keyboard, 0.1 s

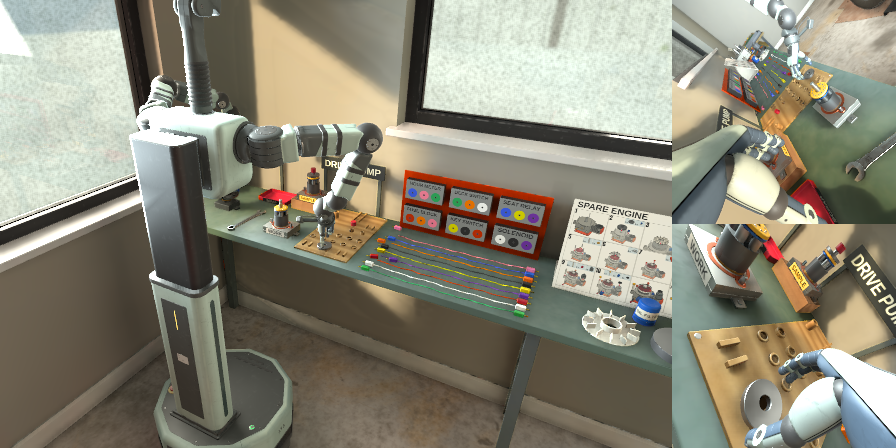R -28 811 1450, 0 100 0, 14 0 99, 65, tips 13 0 105, 20 78 106, 6 78 105, -8 34 55. L -340 626 1801, 0 100 1, -91 0 42, 81, tips 13 10 103, 18 -89 104, 3 -89 105, -11 -90 102. Base. Camera 1638, 1 46 89, 100 -2 0

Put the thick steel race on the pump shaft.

R> f4
